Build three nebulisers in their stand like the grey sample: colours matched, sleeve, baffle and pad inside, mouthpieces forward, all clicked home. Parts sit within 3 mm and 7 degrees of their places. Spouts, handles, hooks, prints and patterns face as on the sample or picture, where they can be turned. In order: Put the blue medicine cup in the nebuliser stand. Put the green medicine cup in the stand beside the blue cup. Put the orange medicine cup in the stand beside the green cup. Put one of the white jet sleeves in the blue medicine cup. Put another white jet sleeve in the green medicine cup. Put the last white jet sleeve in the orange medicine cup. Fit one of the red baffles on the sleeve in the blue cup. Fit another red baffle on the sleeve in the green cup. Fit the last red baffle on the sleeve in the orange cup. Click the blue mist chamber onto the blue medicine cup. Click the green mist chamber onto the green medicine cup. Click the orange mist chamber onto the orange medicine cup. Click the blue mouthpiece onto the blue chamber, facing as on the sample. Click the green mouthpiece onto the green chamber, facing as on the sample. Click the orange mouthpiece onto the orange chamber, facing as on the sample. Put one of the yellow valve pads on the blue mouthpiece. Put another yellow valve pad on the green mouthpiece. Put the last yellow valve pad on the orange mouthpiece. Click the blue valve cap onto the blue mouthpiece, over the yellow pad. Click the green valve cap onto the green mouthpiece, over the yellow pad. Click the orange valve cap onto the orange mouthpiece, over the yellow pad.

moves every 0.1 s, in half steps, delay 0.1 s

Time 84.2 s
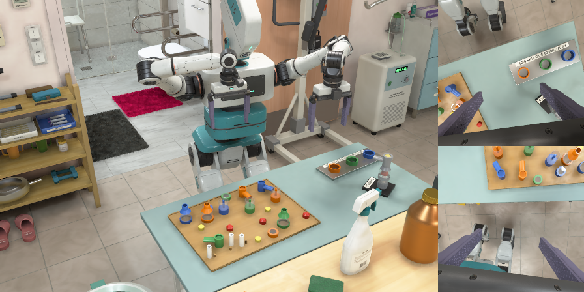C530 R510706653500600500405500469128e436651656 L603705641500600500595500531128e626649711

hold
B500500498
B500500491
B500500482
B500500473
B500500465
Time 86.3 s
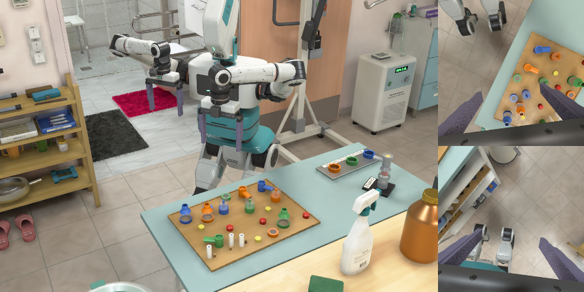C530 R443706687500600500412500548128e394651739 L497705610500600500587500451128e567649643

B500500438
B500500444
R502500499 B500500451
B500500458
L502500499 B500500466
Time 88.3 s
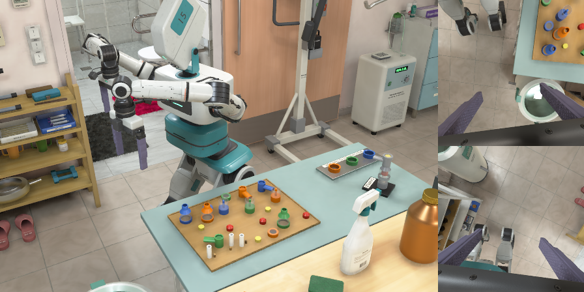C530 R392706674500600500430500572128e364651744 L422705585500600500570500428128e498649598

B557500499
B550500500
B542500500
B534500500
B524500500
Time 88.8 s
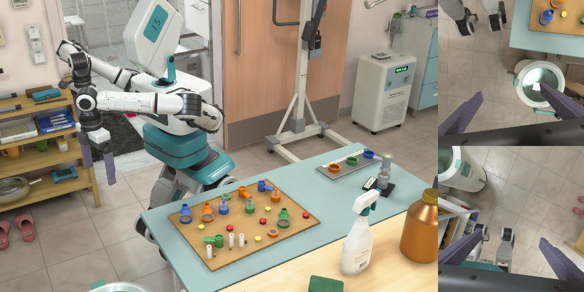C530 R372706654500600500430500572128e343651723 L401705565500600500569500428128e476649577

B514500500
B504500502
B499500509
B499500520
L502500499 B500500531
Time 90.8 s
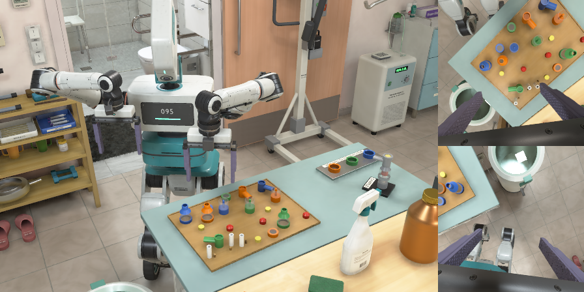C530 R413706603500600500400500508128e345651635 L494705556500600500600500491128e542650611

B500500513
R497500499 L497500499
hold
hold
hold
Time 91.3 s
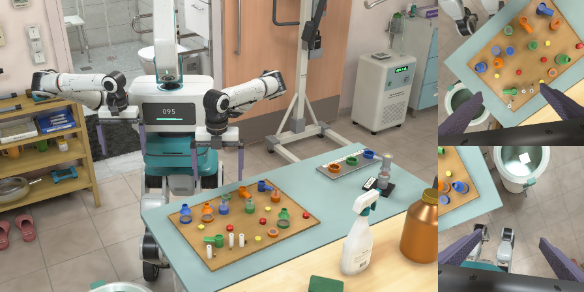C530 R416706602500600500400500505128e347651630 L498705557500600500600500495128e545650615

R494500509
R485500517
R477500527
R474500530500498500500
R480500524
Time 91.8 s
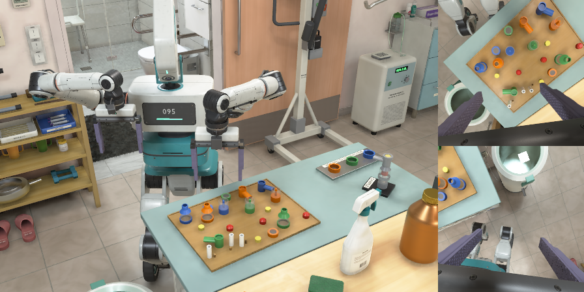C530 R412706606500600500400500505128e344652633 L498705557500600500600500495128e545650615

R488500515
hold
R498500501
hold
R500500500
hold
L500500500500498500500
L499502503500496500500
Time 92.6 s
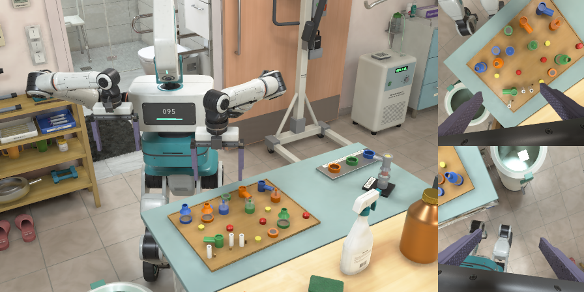C530 R410706609500600500400500504128e341653636 L498705557500600500600500495128e545650615

L498506504500492500500
L499508506503486501500e505508497
L498510508503480501500e506512494
L499514510503476501500e508512495
L499516513504472500500e508514495
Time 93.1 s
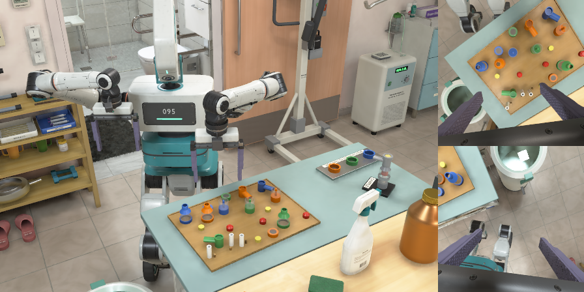C530 R410706609500600500400500504128e341653636 L498707558500600501600500506128e546651614

L498516515503468498500e508516495
R500500500 L498518515503464498500e511516495
L496520517503460498500e511518495
L497520518503456498500e514520496
L498520520503452498500e517524497
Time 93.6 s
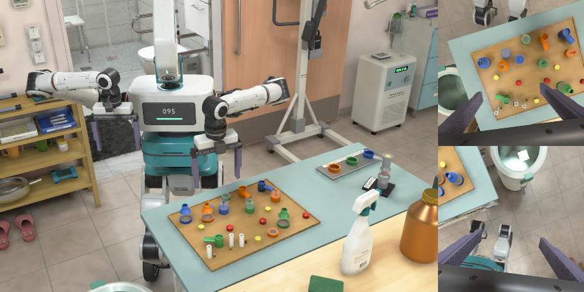C530 R410706609500600500400500504128e341653636 L497712562500600504593498538128e549655613

L499520522503450498500e517524497
L501520521503448498500e515522498
L501520521502444496500e516522499
L499520522502442496500e515524498
L501518521501442497500e518528498
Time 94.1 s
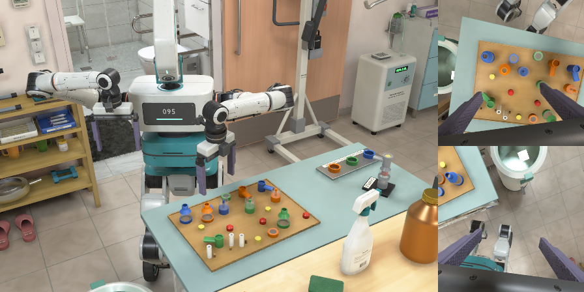C530 R410706609500600500400500504128e341653636 L497717568500600507563494577128e553661612

L504516521500442496500e519528500
L506516520500440496500e517526501
L503516519500440496500e515524502
L505514518500442496500e515524502
L506512517499442498500e517524504
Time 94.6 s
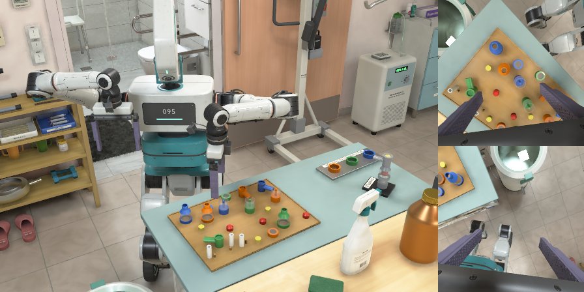C530 R410706609500600500400500504128e341653636 L498722574500600506511494599128e558669612

L507512515498442497500e517526504
L507512515498446497500e514524503
L507510515498448497500e513516506
L507508515497450499500e514516508
L505508511497454499500e513518506
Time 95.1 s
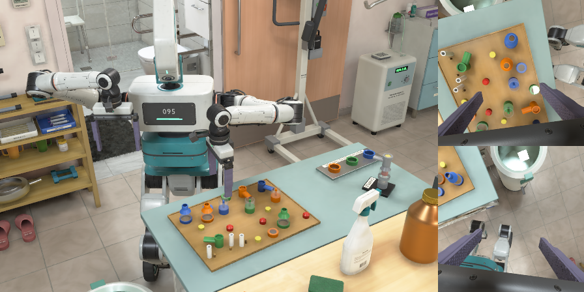C530 R410706609500600500400500504128e341653636 L500725578500600504458496591128e562675614

L506508510497458499500e510516505
L505506508497462499500e507514503
L507504507499466498500e507512503
L506504506499472498500e507510503
L503504505497478499500e504508502
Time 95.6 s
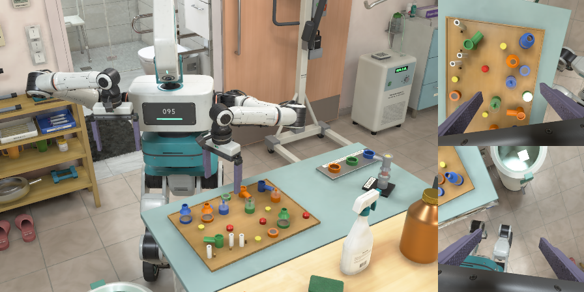C530 R410706609500600500400500504128e341653636 L502727581500600501426499567128e565679615

L503502505498482501500
L502500503500486500500
L501500502
L500502500500498500500
hold
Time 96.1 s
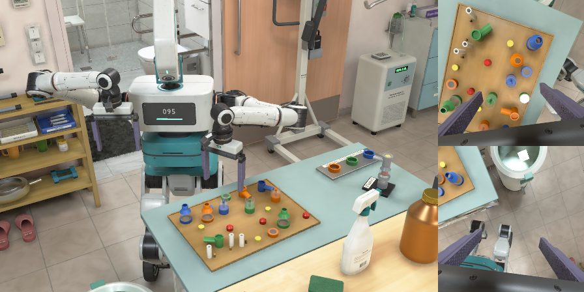C530 R410706609500600500400500504128e341653636 L502727582500600500417500555128e566680616

hold
hold
L500510500500500500460
L500524500500500500460
L500536500500500500460
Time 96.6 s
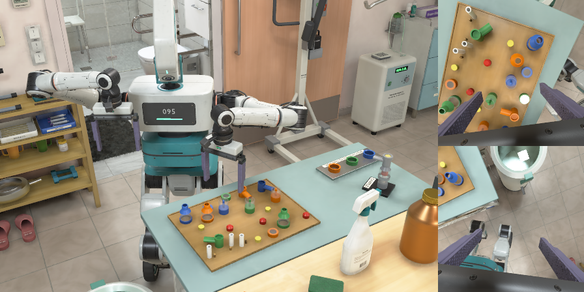C530 R410706609500600500400500504128e341653636 L503729582500600500416500555128e567681616

L500540500
L500532500500500500460
L500520500500500500460
L500510500500500500473
hold
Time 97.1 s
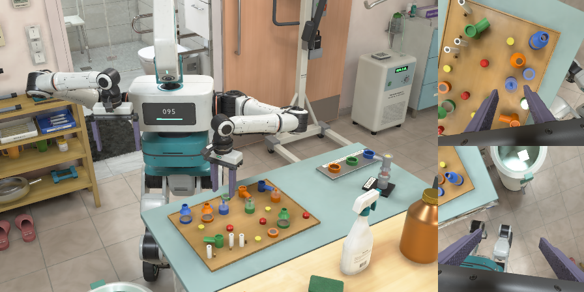C530 R410706609500600500400500504128e341653636 L503737582500600500416500555050e568684616

L500500500
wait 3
L500516500
L500534500
L500546500
L500548500
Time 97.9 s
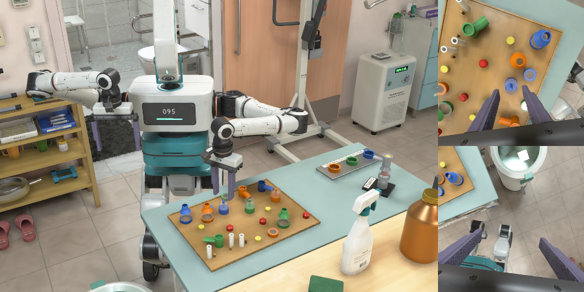C530 R410706609500600500400500504128e341653636 L502741582500600500416500555050e568686616

L500538500
L500522500
L500510500
L500502500
hold
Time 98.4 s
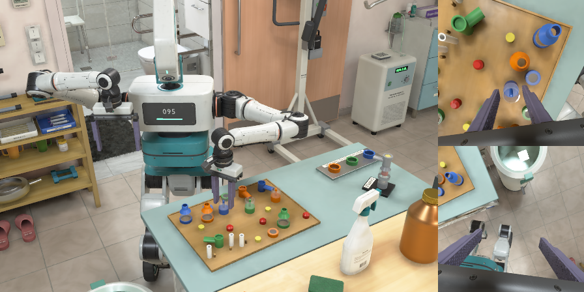C530 R410706609500600500400500504128e341653636 L503750582500600500416500555050e569690617

hold
L500500500499500498481
hold
hold
hold
hold
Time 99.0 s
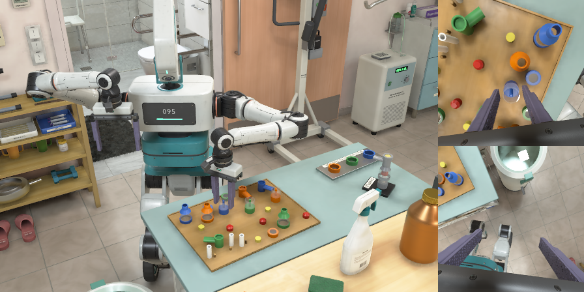C530 R410706609500600500400500504128e341653636 L503750582501600500416501555044e569690617

hold
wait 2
L500480500
L500456500
L503428501
L511410507
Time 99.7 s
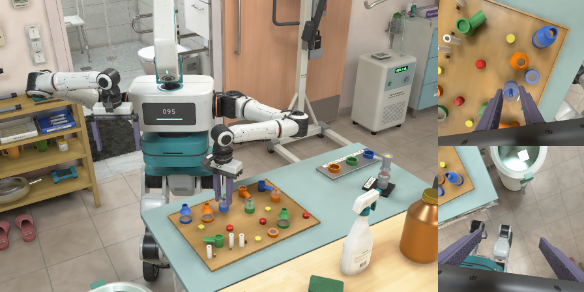C530 R410706609500600500400500504128e341653636 L503745582501600500416501555035e568688616

L539422525
L571450541
L589478551
L593496555
L595504556
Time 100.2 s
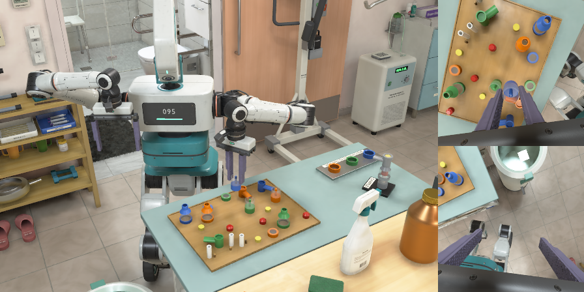C530 R410706609500600500400500504128e341653636 L516728590500600499416501555035e577684628

L595506554
L595506554
L593504555
L593504555
L595506554
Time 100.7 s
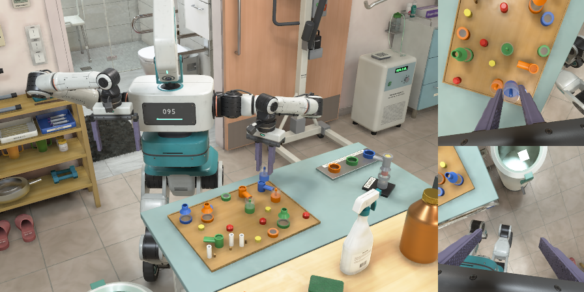C530 R410706609500600500400500504128e341653636 L543729605500600499416500555035e590689657

L595506554500500500500e502522605
L593506555
L593506555e487506591
L593506555e482486592
Re500496500 L595506554e474468587
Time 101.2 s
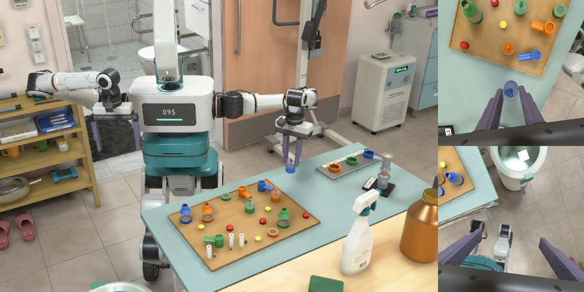C530 R410706609500600500400500504128e341653636 L569731620499600499416500555035e590694687

L595504554e471458577
L593504555e467450568
L593504555e468444554
L595504554e472454539
L594504552
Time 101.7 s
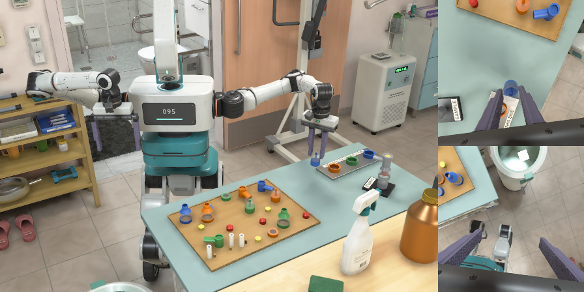C530 R410706609500600500400500504128e341653636 L596733635499600500416500555035e581682707

L594506552
L595506554
L593506555
L592506553
L592508553e515508479
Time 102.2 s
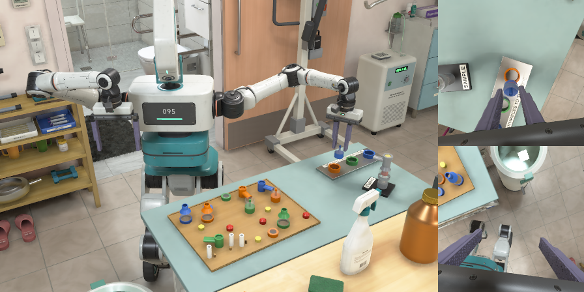C530 R410706609500600500400500504128e341653636 L623734650499600499416500555035e579679711

L594508552e516510473
L594508552e522504460
L593510550e525504449
L582516543e526506444
L567522536e523510443
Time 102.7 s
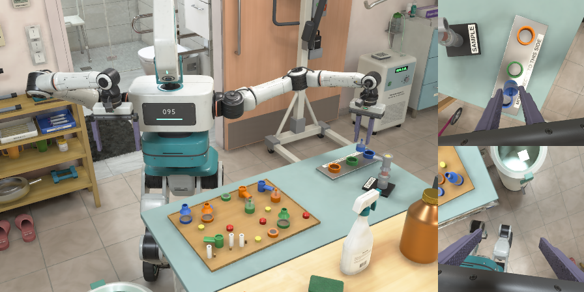C530 R410706609500600500400500504128e341653636 L649735666499600499416500555035e584680701

L542524521
L519522507
L507514500
hold
hold
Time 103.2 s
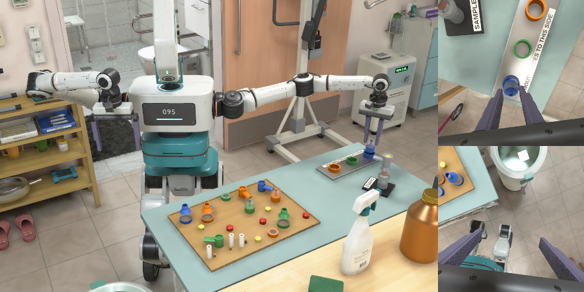C530 R410706609500600500400500504128e341653636 L659741672500600500416500555035e587682692

hold
hold
hold
L500502496
hold
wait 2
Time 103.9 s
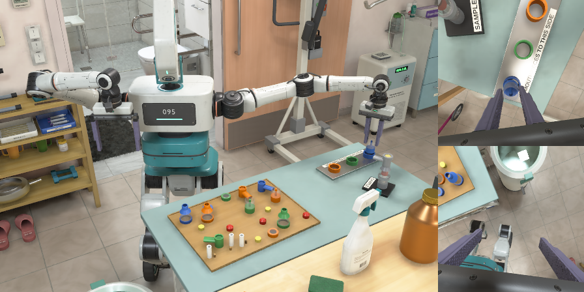C530 R410706609500600500400500504128e341653636 L659741671500600500416500555035e587683692

L499494503
L499490506
hold
hold
hold
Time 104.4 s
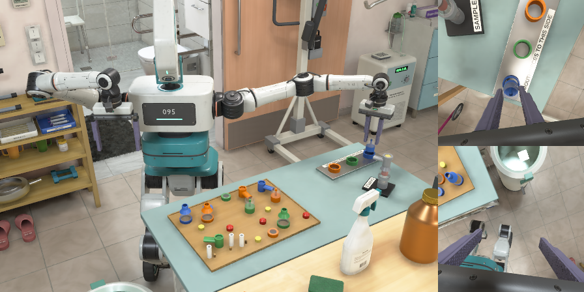C530 R410706609500600500400500504128e341653636 L659740672500600499416500555035e587682692

hold
hold
L499500503
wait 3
L499504498
L499510498
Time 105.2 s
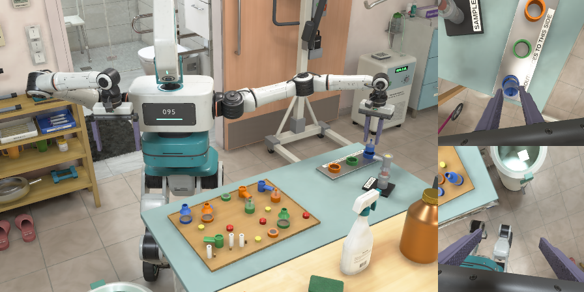C530 R410706609500600500400500504128e341653636 L659740672500600500416500555035e587682693

L500518500
L502522499
L501522497
L500520500502500499500
L500516500
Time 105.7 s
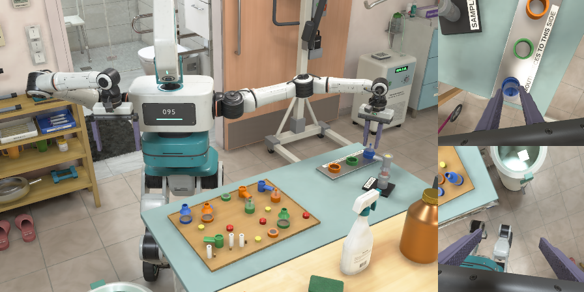C530 R410706609500600500400500504128e341653636 L659745671500600500416500555035e587684693

L500510500
hold
hold
L500502500500500500511
hold
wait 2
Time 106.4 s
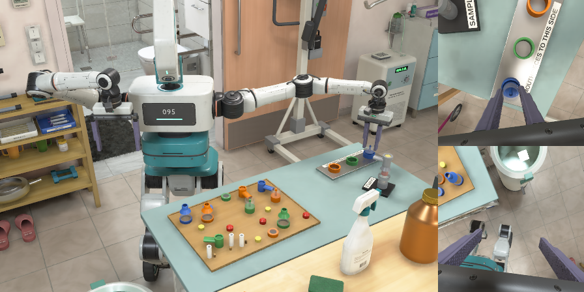C530 R410706609500600500400500504128e341653636 L659747671501600500416500555041e587684694

L500500500
hold
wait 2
L500480500
L499458498
L491432494
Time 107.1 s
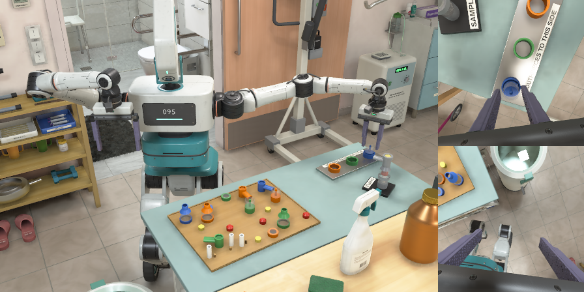C530 R410706609500600500400500504128e341653636 L659744672500600500416500555046e587684694

L480416487501500502504
L452434469e488478526
L426464450500500500500
L414486443e472482558
L408502440e476482544
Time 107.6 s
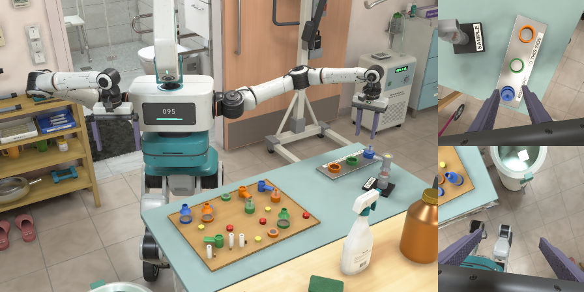C530 R410706609500600500400500504128e341653636 L647728663501600500416501555050e584677700

L407508438
L407510438
L407510438
L406508437
L408508437
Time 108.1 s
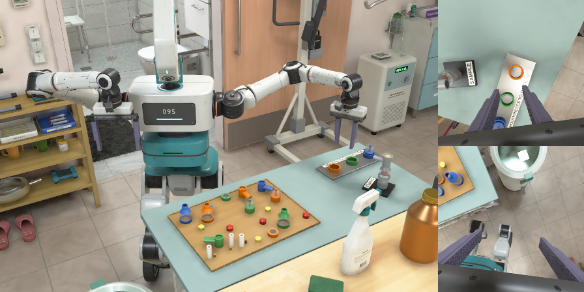C530 R410706609500600500400500504128e341653636 L621730646501600501416501555050e579674708

L407510438e509508487
L407510438
L408508437
L408508437
L409508439
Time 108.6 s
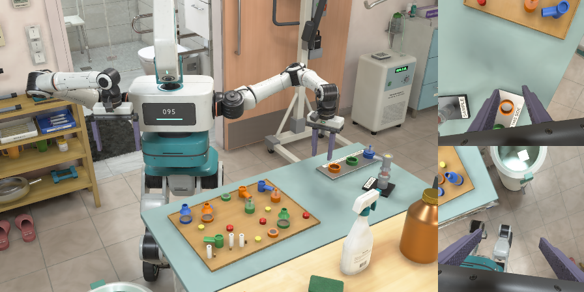C530 R410706609500600500400500504128e341653636 L596732629501600500416501555050e582675703

L409508439
L409508439e528526435
L409506439
L409506439
L409508439
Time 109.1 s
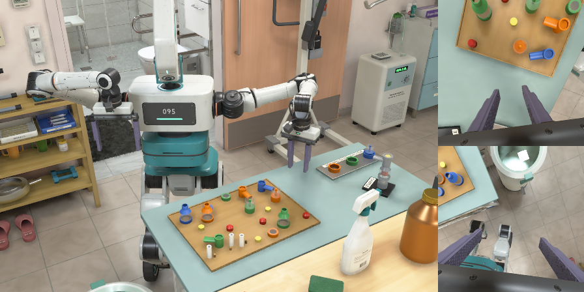C530 R410706609500600500400500504128e341653636 L570734612501600500416500555050e589680686

L409508439
L411508441
L412508439
L411506438e472550381
L411508441e462526391
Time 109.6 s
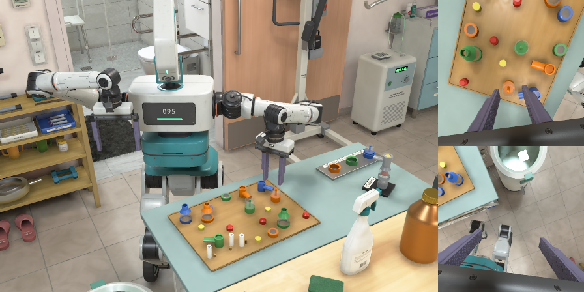C530 R410706609500600500400500504128e341653636 L545736595500600500416500555050e589696653

L419506447e463506412
L432506456e466494431
L454504468e478492457
L471502480e484492475
L487500491e494496490
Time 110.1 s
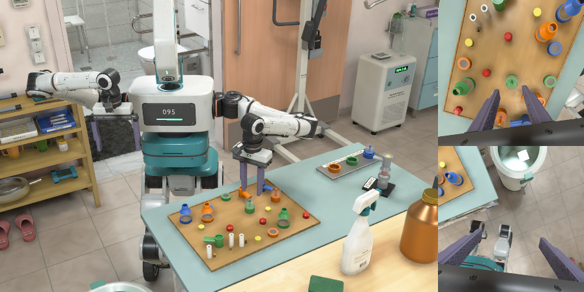C530 R410706609500600500400500504128e341653636 L527738583501600501416500555050e579698630

hold
hold
hold
L500518500e504498507
L500536500e507496512
